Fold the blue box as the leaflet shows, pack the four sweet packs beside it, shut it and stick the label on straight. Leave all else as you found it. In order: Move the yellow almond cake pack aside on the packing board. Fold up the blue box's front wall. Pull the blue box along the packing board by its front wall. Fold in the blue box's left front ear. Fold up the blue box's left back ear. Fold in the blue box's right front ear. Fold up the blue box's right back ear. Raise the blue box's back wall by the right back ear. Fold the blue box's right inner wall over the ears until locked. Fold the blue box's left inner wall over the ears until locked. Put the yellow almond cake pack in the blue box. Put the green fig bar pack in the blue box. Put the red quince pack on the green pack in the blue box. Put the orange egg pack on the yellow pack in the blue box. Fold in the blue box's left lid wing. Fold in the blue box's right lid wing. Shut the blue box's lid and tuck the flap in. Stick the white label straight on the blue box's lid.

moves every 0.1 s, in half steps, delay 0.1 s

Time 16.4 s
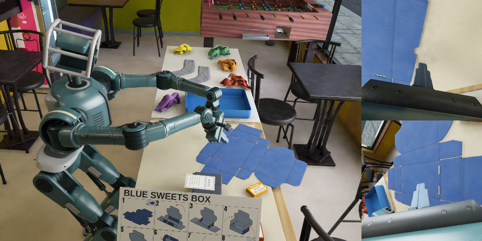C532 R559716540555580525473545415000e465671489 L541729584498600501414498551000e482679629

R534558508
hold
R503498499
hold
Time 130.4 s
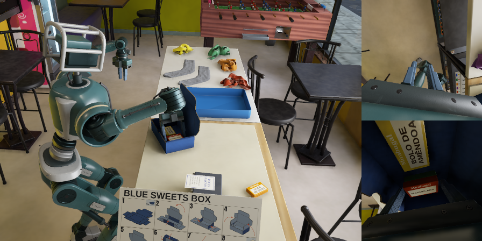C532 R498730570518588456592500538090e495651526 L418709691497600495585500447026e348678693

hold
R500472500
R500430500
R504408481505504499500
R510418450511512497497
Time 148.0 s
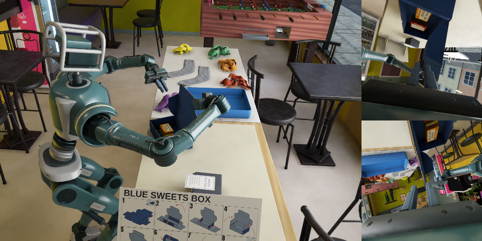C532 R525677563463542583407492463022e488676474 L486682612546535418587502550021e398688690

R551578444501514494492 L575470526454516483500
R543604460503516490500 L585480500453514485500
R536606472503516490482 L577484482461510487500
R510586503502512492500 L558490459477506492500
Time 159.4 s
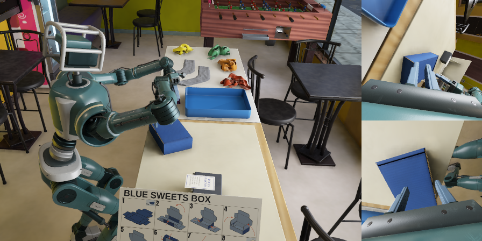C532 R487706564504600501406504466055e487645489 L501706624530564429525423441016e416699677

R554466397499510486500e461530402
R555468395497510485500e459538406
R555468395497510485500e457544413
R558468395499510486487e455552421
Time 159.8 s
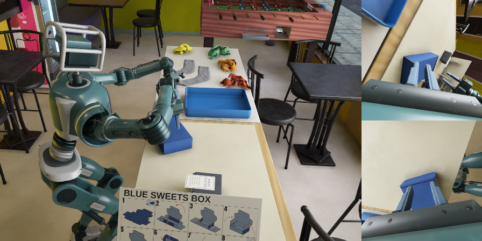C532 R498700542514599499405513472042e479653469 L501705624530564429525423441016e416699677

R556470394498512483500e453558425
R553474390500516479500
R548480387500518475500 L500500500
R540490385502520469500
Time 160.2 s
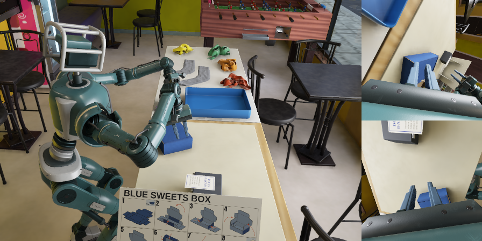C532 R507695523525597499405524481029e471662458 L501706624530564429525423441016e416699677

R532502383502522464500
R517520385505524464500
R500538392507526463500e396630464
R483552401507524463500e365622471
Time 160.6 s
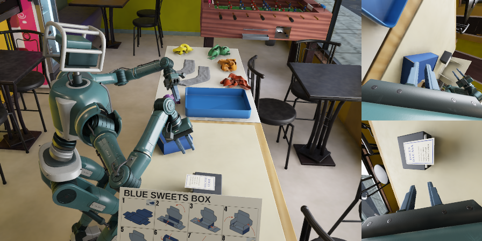C532 R511698497549587496413549499029e452691446 L501706624530564429525423441016e416699677

R475554410508522466500e344596483
R482536443504514477500e388552494
R492514477
hold
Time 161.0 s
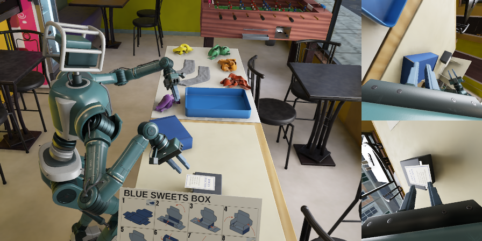C532 R508706485563577493423563509029e431704444 L501705624530564429525423441016e416699677

hold
R505534499
R511566497
R518574497e468514503
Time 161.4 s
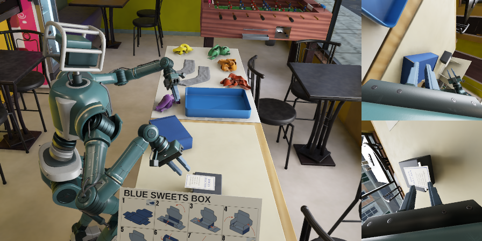C532 R509712484563578493423563509029e426705444 L501706624530564429525423441016e416699677

R523556497500502500500e487510502
R523526497
R515502497500500500471
R513486498
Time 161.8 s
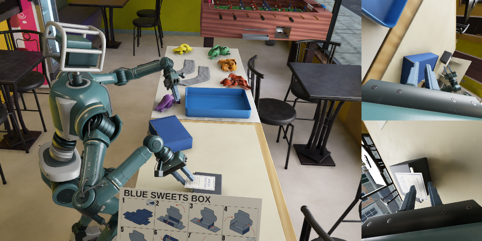C532 R513719484563578492423563510029e425706444 L501706624530564429525423441016e416699677

R514482499
R520478497
R516486500
hold
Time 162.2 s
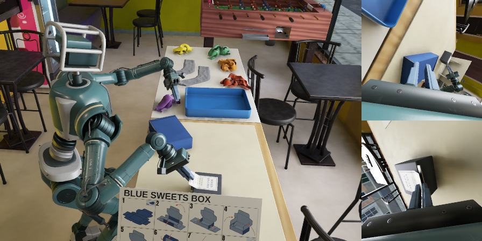C532 R516714483564577492424564509001e429704443 L501706624530564429525423441016e416699677

hold
R497510501
hold
R497504501
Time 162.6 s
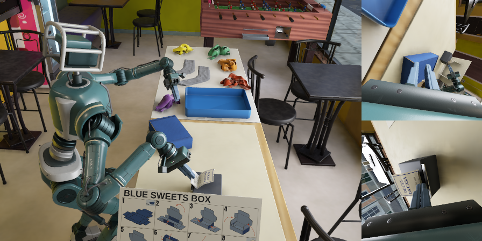C532 R516714483564576492425565509000e429703443 L501706624530564429525423441016e416699677

R500476500
R506440501e547480499
R511414504e562470501
R509412512501498503500e565462503
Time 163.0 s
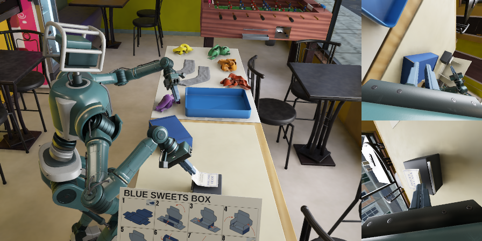C532 R517704483563577492423563509000e437700443 L501706624530564429525423441016e416699677

R500430541500492504500
R490452575499488506500
R482478600499484506500
R477494609499482506500
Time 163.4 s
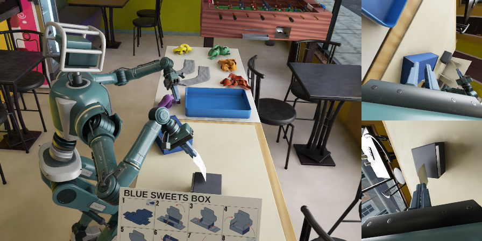C532 R517693494561579496421561504000e447692444 L501706624530564429525423441016e416699677

R475504612499482506500
R474504614500482509500
R472504613500482509500
R473502611501482507500
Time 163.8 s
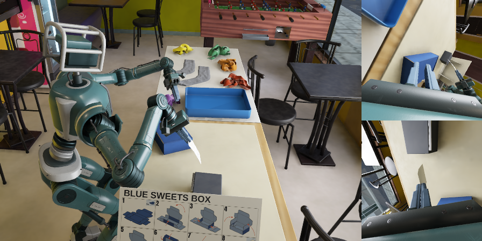C532 R512693517557582503418557494000e460679449 L501706624530564429525423441016e416699677

R473504611501482507500e564426557
R475504612500480509500e561422567
R475502612498480508500
R473502611501482507500
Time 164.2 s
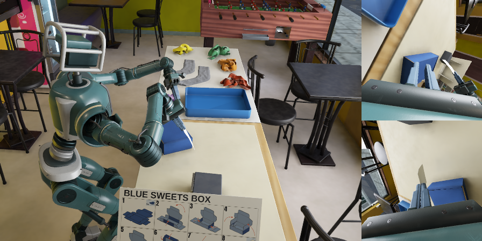C532 R506694544551586510416551480000e478660465 L501706624530564429525423441016e416699677

R473502611501482507500
R473502611501482507500e542448595
R475502612501480507500e534452598
R476500603501482507500
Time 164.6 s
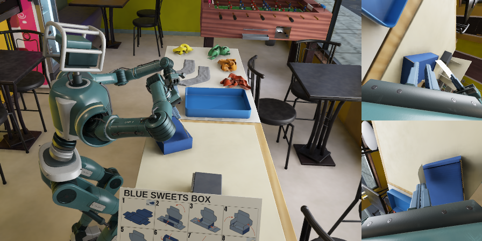C532 R501694564545588515417548471000e485651479 L501706624530564429525423441016e416699677

R485500567500488504500
hold
hold
hold
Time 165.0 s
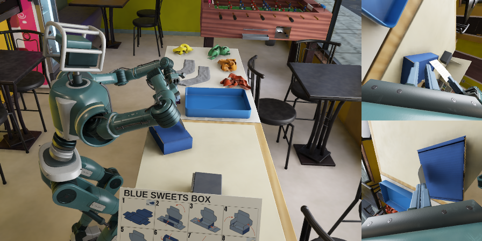C532 R499694575542589517418545465000e489646492 L501706624530564429525423441016e416699677

R500500500
hold
R490510497
R474530492
R461546487
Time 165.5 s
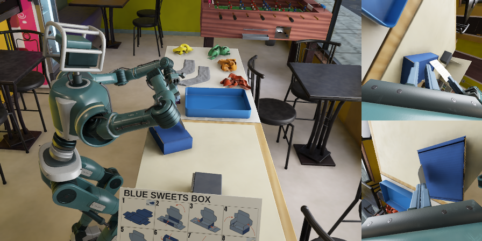C532 R498695575542589518418545465000e489646492 L501706624530564429525423441016e416699677

R456550484
R462552483
R467552486
R475552488
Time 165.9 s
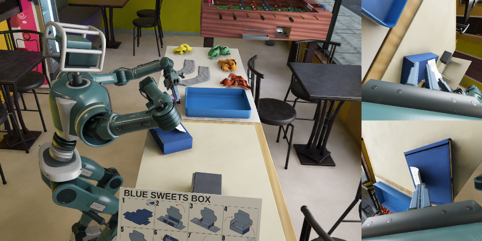C532 R490705572542589518418546465000e490649492 L501706624530564429525423441016e416699677

R482550492e508512507
R489540496
hold
hold
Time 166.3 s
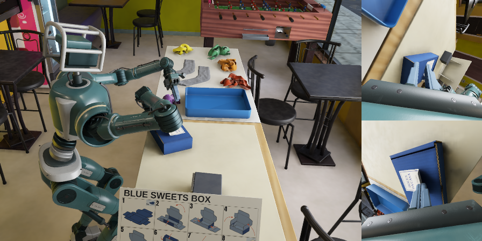C532 R486715571542589517418546465000e492652494 L501706624530564429525423441016e416699677

R500502500
hold
hold
R502494501499500502526
R505488503499500502530
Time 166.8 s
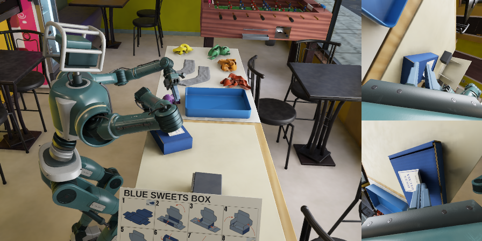C532 R486715571542589518418546466000e492652494 L501706624530564429525423441016e416699677

R505488503
hold
hold
hold
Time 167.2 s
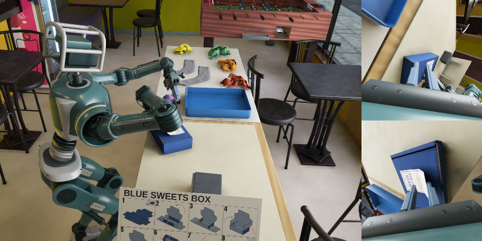C532 R486713571542589517418545465030e492651493 L501706624530564429525423441016e416699677

hold
R498498499
R495486497
R490472494
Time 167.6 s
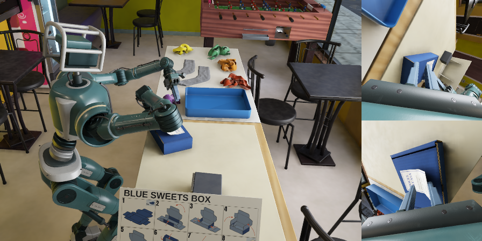C532 R486713571542589517418545465030e492651493 L501706624530564429525423441016e416699677

R480460491
R474456490
R482470492
R493488496500500500500
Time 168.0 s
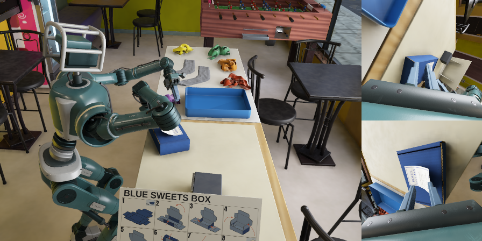C532 R482705569542589517418545465030e489647492 L501706624530564429525423441016e416699677

hold
hold
R527524509492504523500
R554546519482508547500e520534514
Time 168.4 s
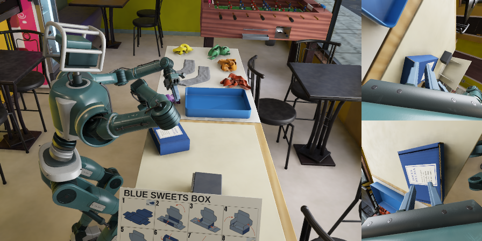C532 R482704569542589517418545465030e489647491 L501706624530564429525423441016e416699677

R569558523477510561500e526538531
R562554521480510555500
R538554515486506536500
R513552505494502515500
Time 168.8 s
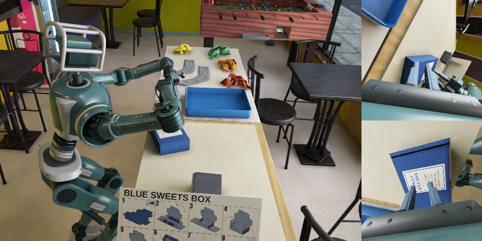C532 R495716573503600502405504468030e495656498 L501706624530564429525423441016e416699677

R500532500
R495508497
R474482490500500500500
R453470482
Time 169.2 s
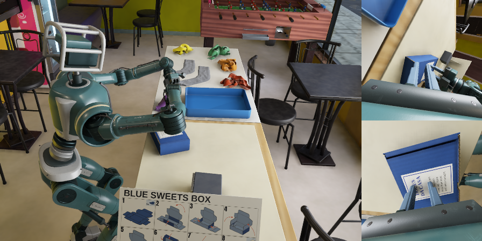C532 R495721573500600500405500468030e496658498 L501706624530564429525423441016e416699677

R455488486
R473524491
R489530496
hold
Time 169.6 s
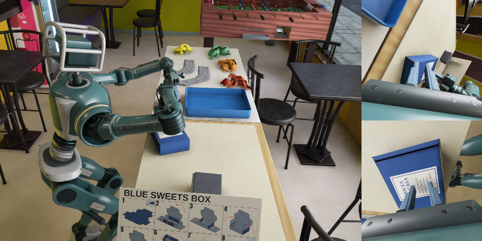C532 R487721571500600500405500468030e495658497 L501706624530564429525423441016e416699677

hold
hold
R500506500
R500510500
hold
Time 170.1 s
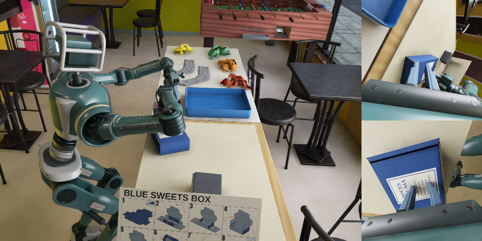C532 R487721570501600500405501468030e495658497 L501706624530564429525423441016e416699677

hold
hold
R521492507
R542480515e500490509
R548496516
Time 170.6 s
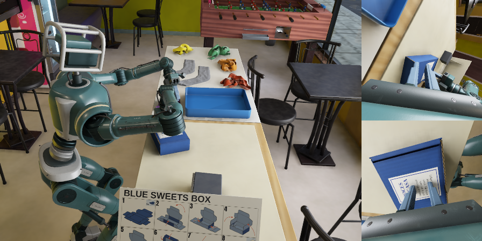C532 R490720571500600500405500468030e495658497 L501706624530564429525423441016e416699677

R533520512
R516524504
R505512503
hold
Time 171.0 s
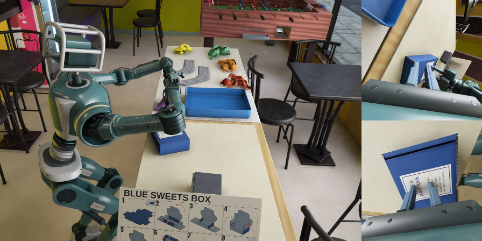C532 R495721573500600500405500468029e496658499 L501705624530564429525423441016e416699677

hold
hold
R505480503 L502502501500500500540
R505446499500500500540 L502502501500500500540
R504422481500500500540 L502500501500500500540
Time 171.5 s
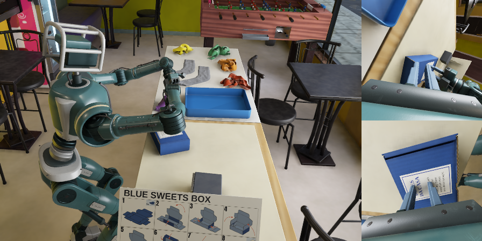C532 R495720573500600500405500468030e496658499 L501706624530564429525423441016e416699677

R502420455 L500498500500500500540
R505430431 L500500500500500500536
R506438416e467492421 L500500500
R506440409e463500419
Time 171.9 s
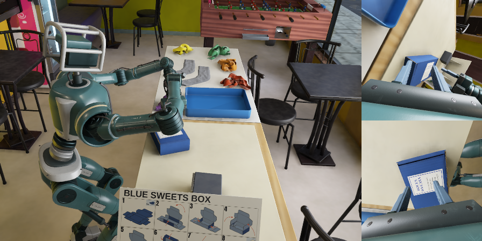C532 R496704565500600500405500468060e492654491 L501706624530564429525423441052e416699677

R506444413e463502428
R504466445e478506458
R503488479
R501500498
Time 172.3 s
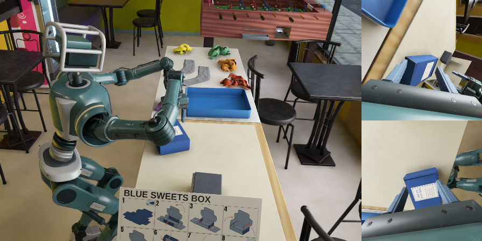C532 R497694549500600501405500468070e485654477 L501705624530564429525423441070e416699677

hold
hold
hold
hold
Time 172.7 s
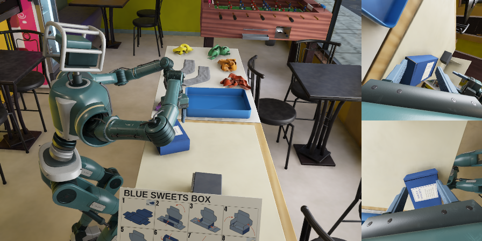C532 R497694549500600500405500468070e485654477 L501706624530564429525423441070e416699677

hold
hold
hold
hold
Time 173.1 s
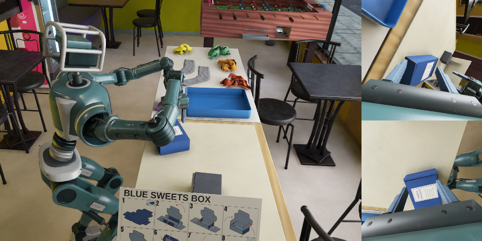C532 R497694549500600500405500468070e485654477 L501706624530564429525423441070e416699677

hold
hold
hold
hold
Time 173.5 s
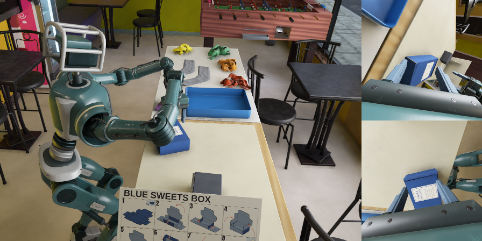C532 R497694549500600500405500468070e485654477 L501706624530564429525423441070e416699677

done
